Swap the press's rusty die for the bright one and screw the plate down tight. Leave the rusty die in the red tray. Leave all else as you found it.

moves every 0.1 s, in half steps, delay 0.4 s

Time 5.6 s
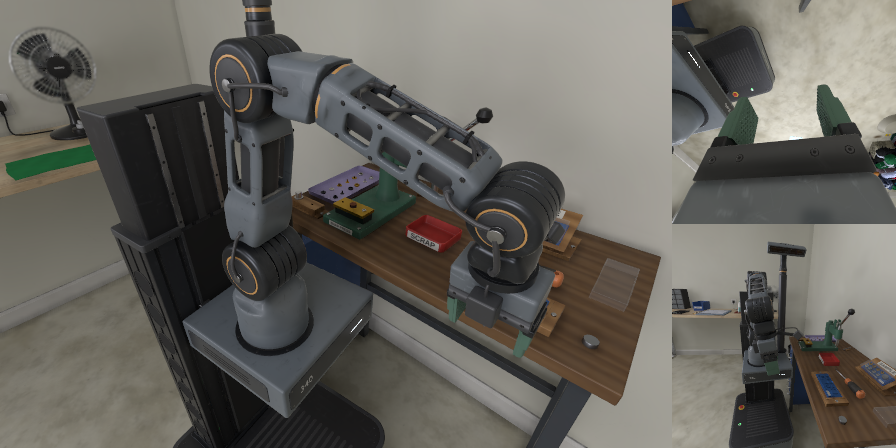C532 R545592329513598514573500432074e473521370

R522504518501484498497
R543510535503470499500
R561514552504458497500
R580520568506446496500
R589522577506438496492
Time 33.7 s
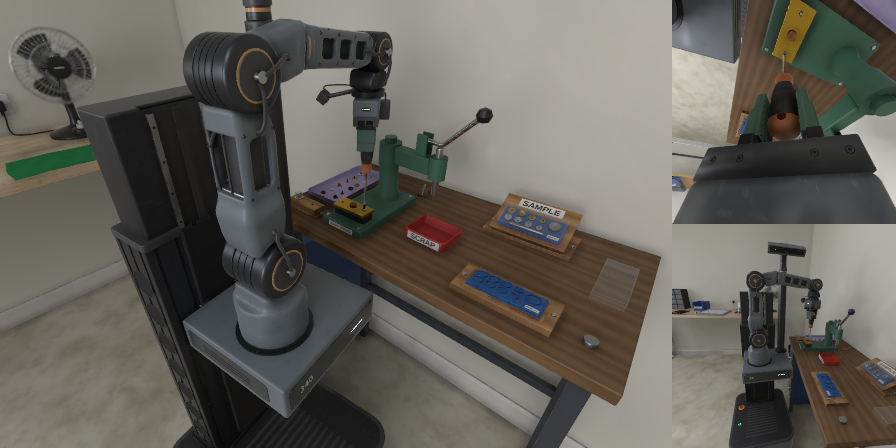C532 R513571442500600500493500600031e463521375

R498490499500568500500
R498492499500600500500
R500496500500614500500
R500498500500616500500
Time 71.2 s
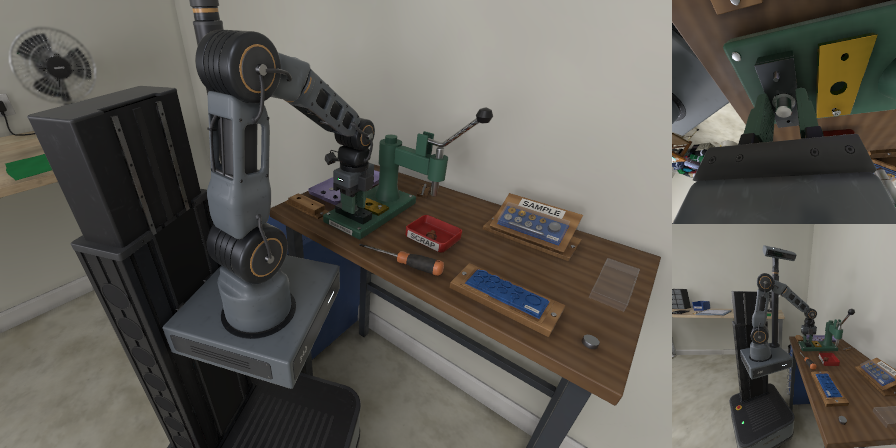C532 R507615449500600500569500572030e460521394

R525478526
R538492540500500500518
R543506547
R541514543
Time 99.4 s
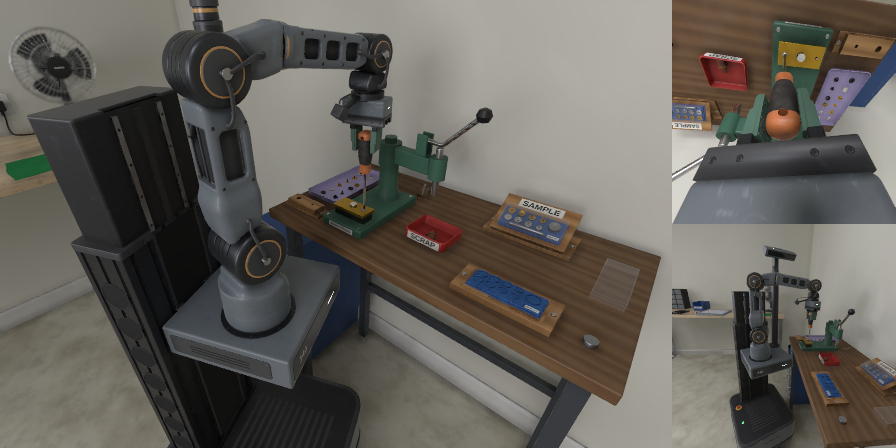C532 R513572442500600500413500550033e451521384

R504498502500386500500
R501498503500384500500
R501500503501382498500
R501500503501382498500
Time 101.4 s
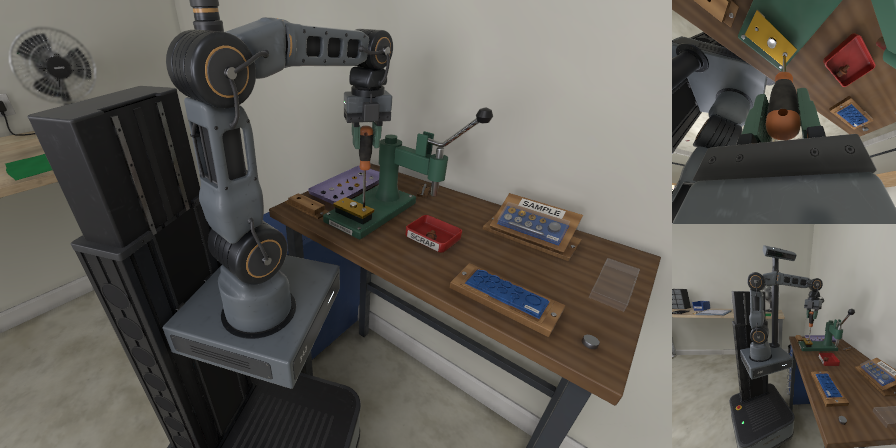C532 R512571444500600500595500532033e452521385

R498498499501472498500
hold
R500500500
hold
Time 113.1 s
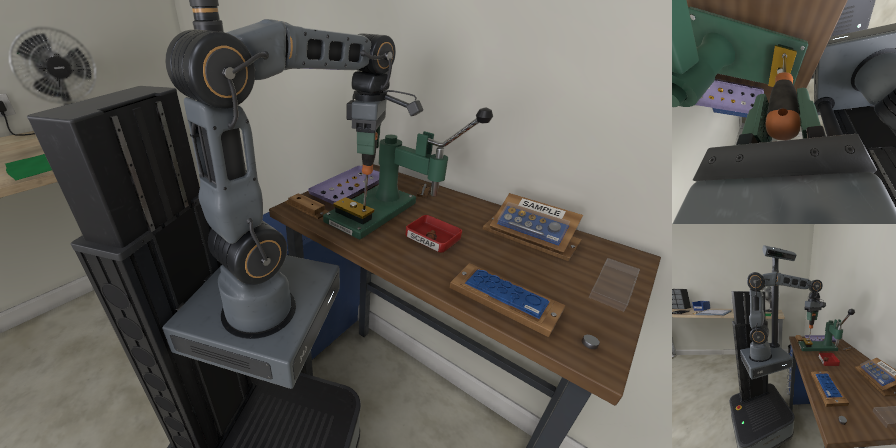C532 R514573442500600501448501414033e452521385

R498506499500578500500
R500506500500536500500
R502506501500514500500
hold
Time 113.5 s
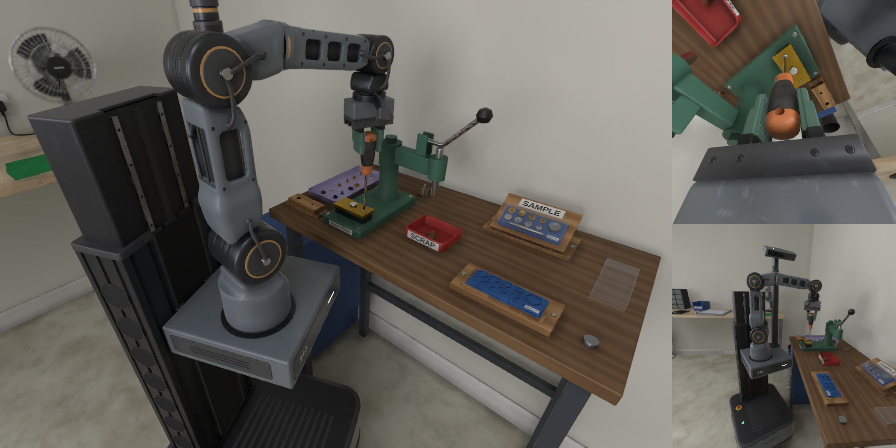C532 R513573441500600500402500481031e451521385

hold
R499506511513498500500
R497504519526490502500
R499502520541490503500
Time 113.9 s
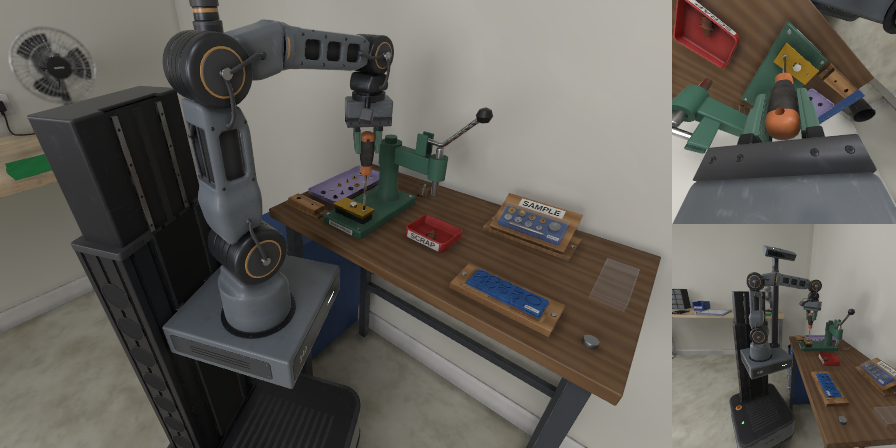C532 R513573441500600500400500494031e451521385

R500502513549496505500
R501500507555500506500
R501500507560500506500
R501498507564500506500
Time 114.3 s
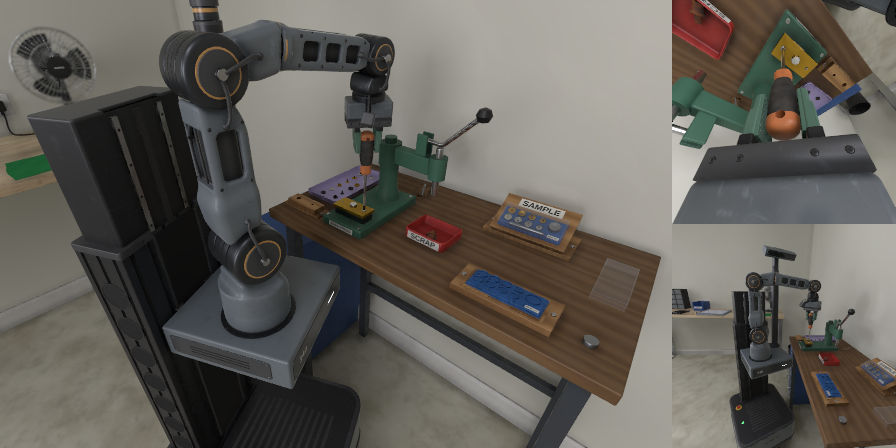C532 R513573443499599510401500489032e450521384

R501498507566502507500
R501498507566502507500
R501496507566502507500
R502496505564502506500
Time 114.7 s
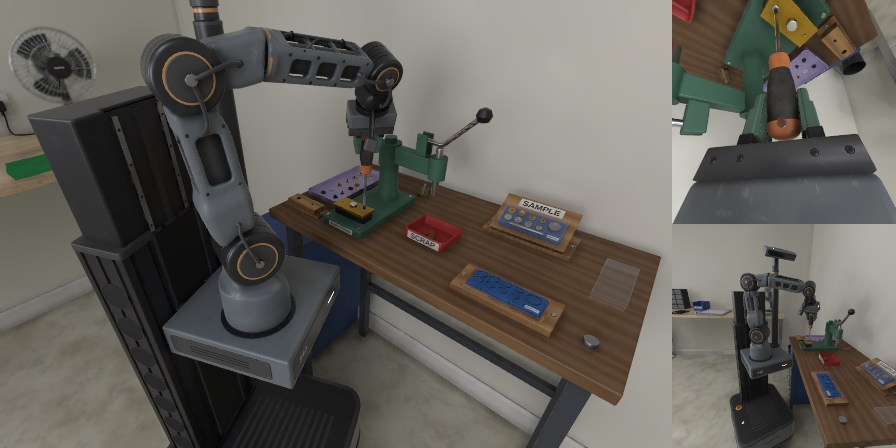C532 R513572445493585552401500488032e442522380

R503498504562502507500
R503498504556502504500
R503500504550500503500
R503502504543500504500
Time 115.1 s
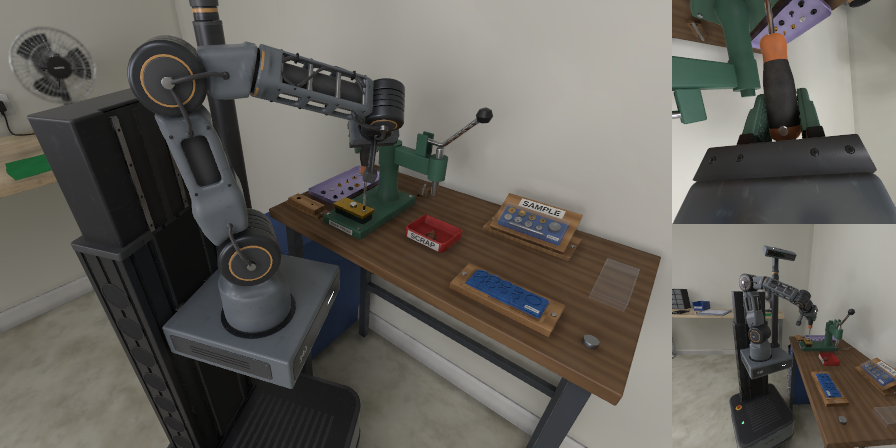C532 R512570446490553584401500488032e439522383

R503500504535502502500
R501486503521500502500
R502472501507496499500
R507474477485474494500
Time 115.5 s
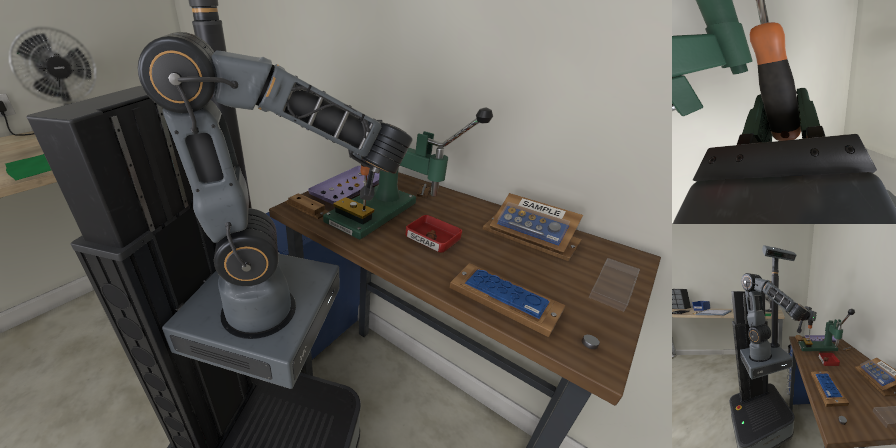C532 R513569446488520597401499488032e444521385

R510494445461452489500
R522514426451436482500
R526526423451430477500
R530532423454426472500
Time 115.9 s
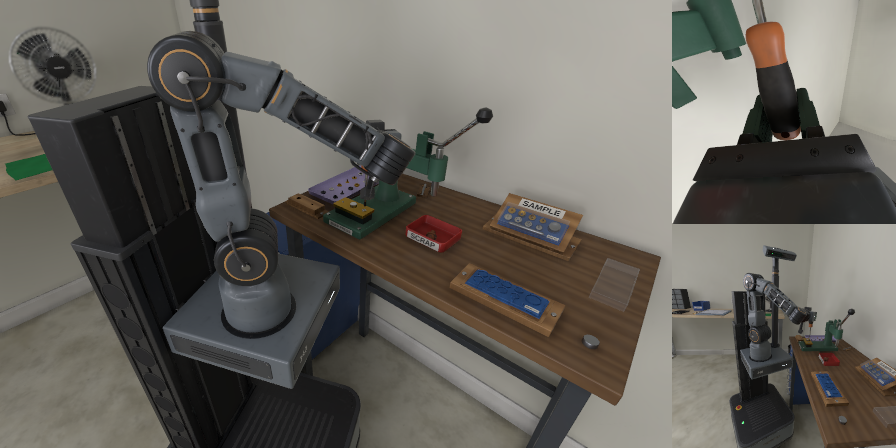C532 R513565444482517597402501482031e446521386

R535532423458424467500
R541532424466422462500
R547534425471420460500
R553534431478420460500
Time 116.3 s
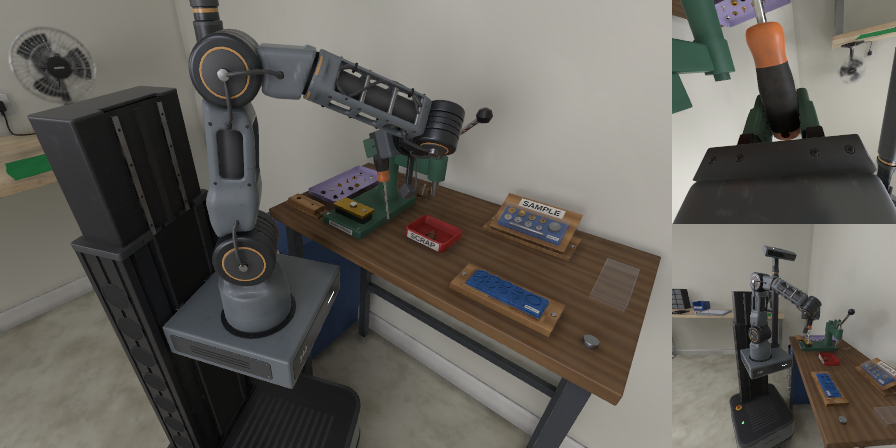C532 R518569429448552568421501438031e463521387

R558534435485420459500
R562534440492420458500
R566534442499418459500
R570534446504416462500
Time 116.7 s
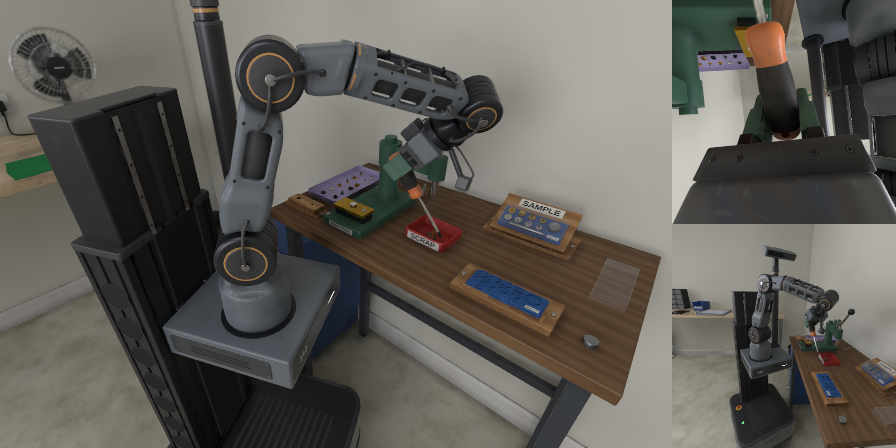C532 R527576414441577522466501406031e475524390

R575534451508416463500
R578536457512414468500
R581536461515414472500
R583536466517414475500
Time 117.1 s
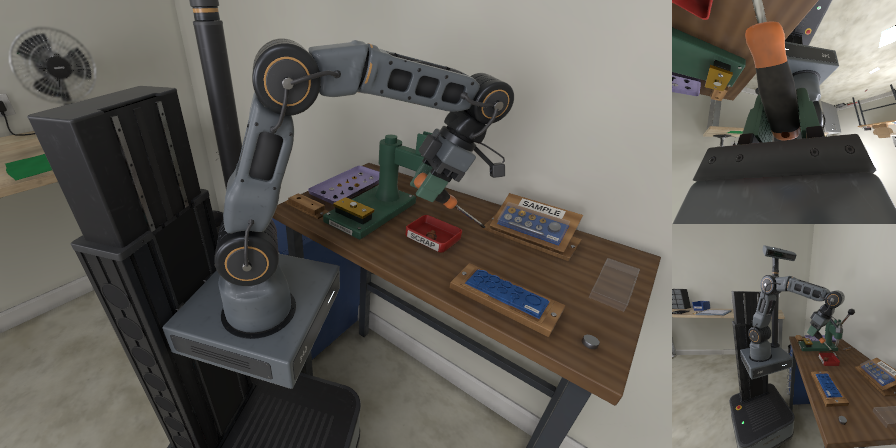C532 R541583402461592493523502403031e478525391

R584538471520414479500
R587540475522412484500
R590542479522412489500
R592546482519410494500
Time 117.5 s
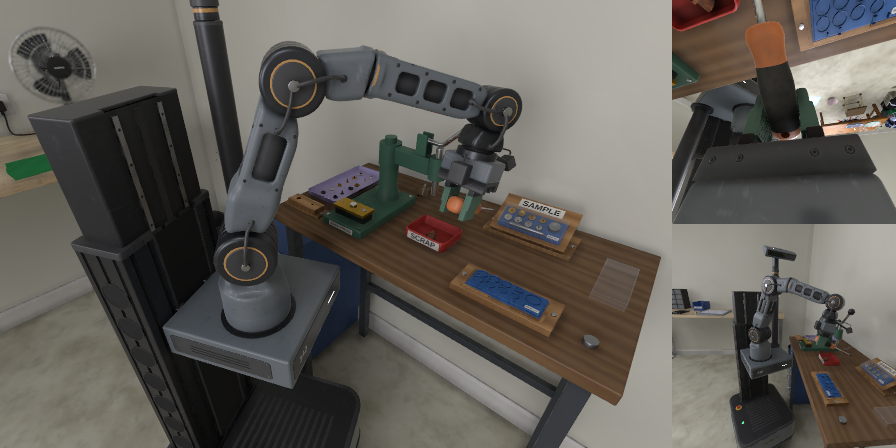C532 R557590394487598487575501433031e481526390

R594550488518410496500
R597554491514410498500
R599560495512412499500
R596568502506418501500
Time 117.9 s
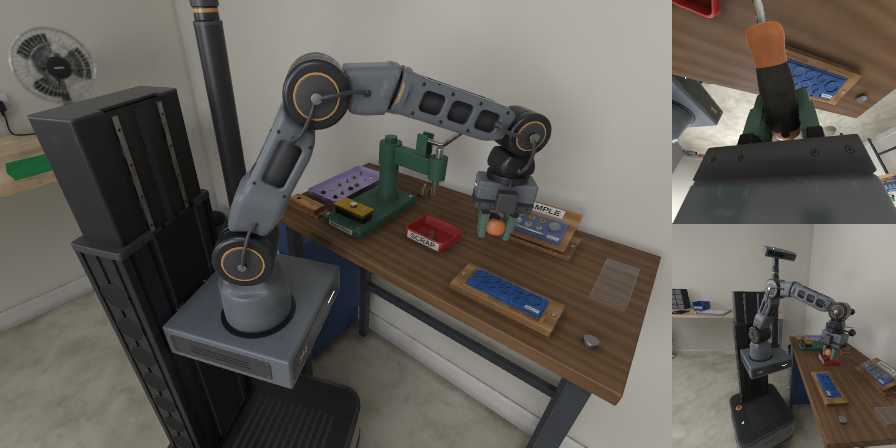C532 R573597390498600497598501482031e489529388

R588574504504426500500
R562570507501448498500
R536562505501472498500
R514548503501488498500
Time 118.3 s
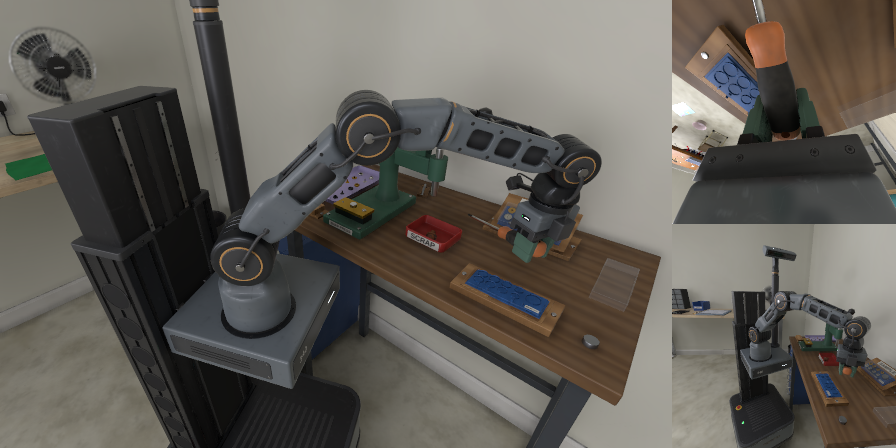C532 R595611389496600505586501550031e514548386

R504534500
R500516500
R501506498498500499500
hold
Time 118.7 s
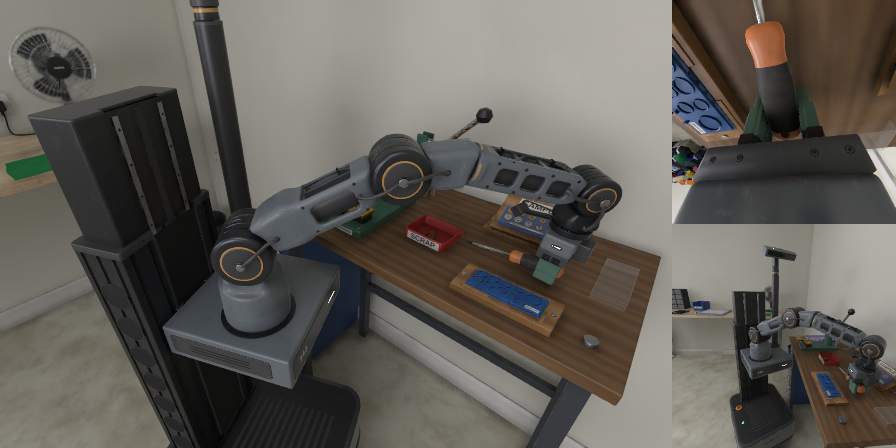C532 R604624390495600505571500571031e523562387

hold
R503504499499500497517
hold
hold
hold
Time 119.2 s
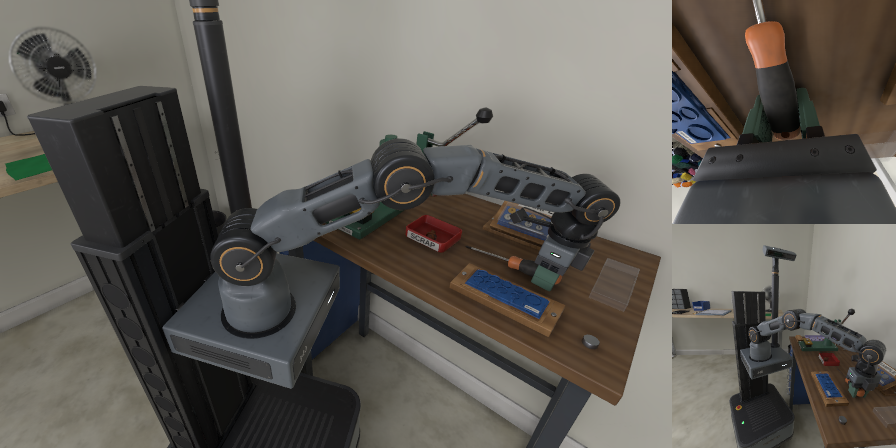C532 R604625390494600506571500571031e523563387

R499504497498500499500
hold
R497504496
hold
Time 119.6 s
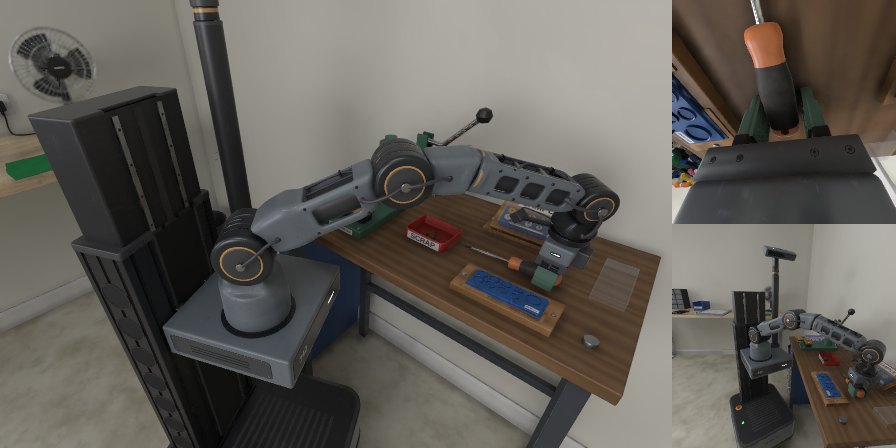C532 R604625390495600506571500571044e523563387

hold
hold
R499498497
R499488497
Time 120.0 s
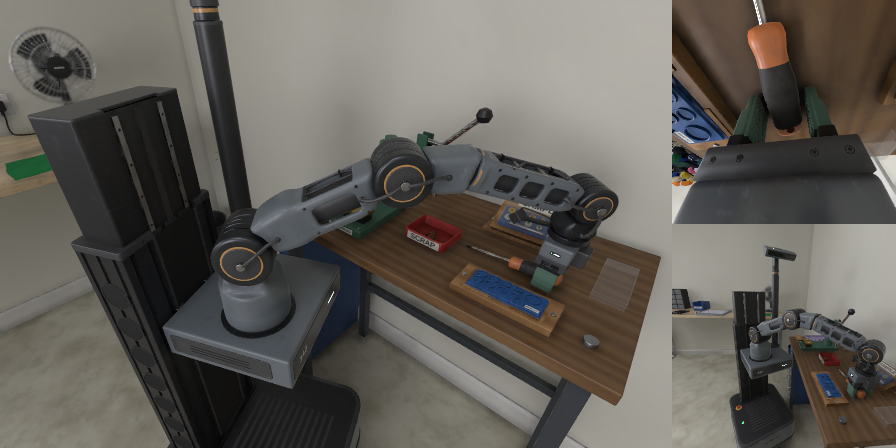C532 R604625390495600505570500571048e523562387

R501472498
R502456496500500500509
R497434489
R487418482500500500522
R475414474
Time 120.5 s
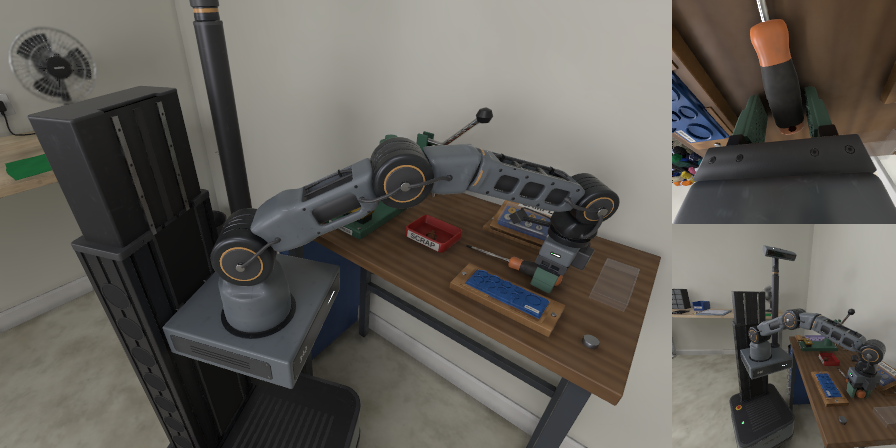C532 R604624390495600505571500571048e523562387

R469426468
R473446473
R482466482
R493486492
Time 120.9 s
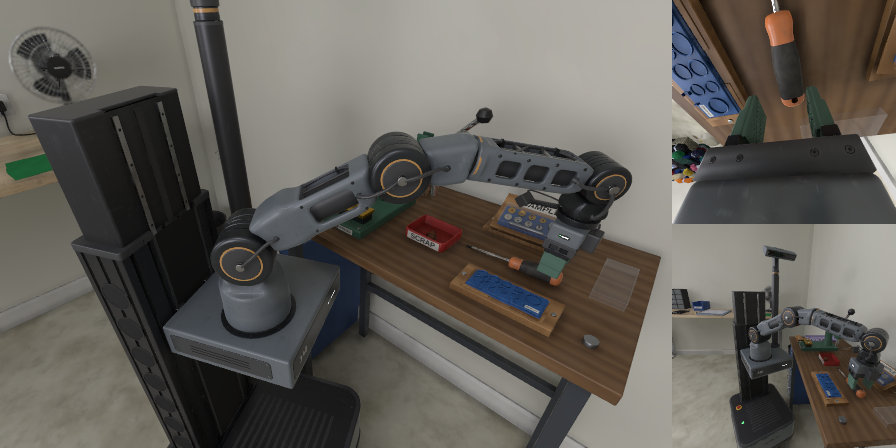C532 R602610387495600505571500571061e519556385

hold
R500500500
hold
hold
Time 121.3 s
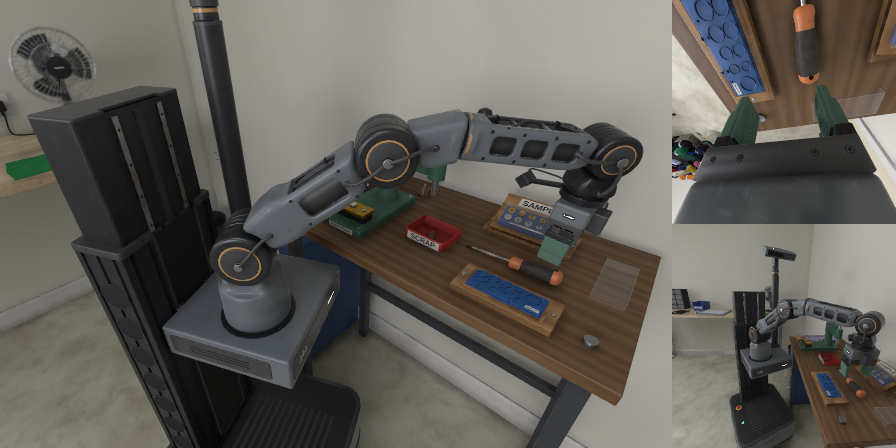C532 R598600382495600505571500571070e515551384

hold
hold
hold
hold
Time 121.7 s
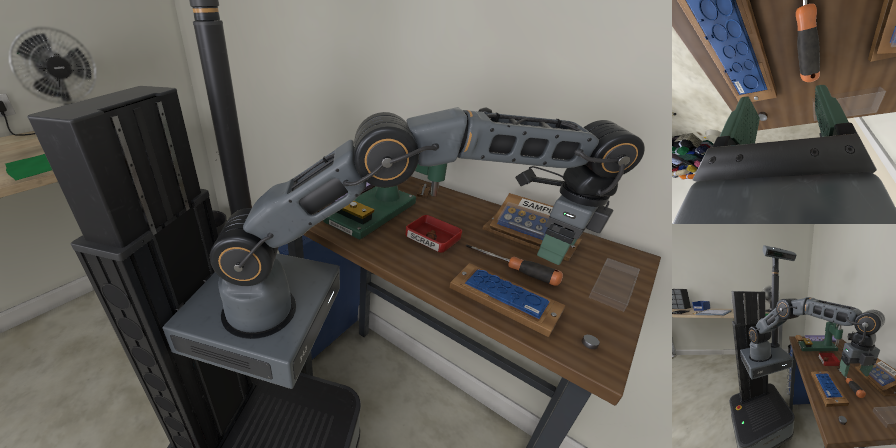C532 R597599382495600505571500571070e516551384

hold
hold
hold
hold
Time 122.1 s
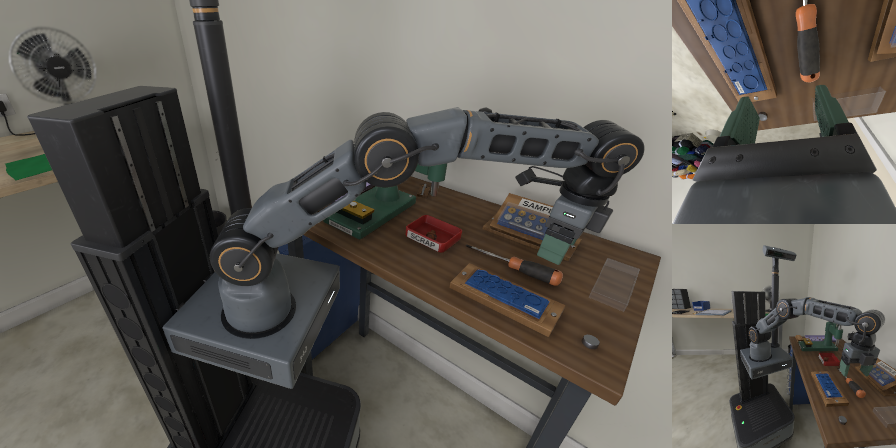C532 R597599382495600505571500571070e516551384

done
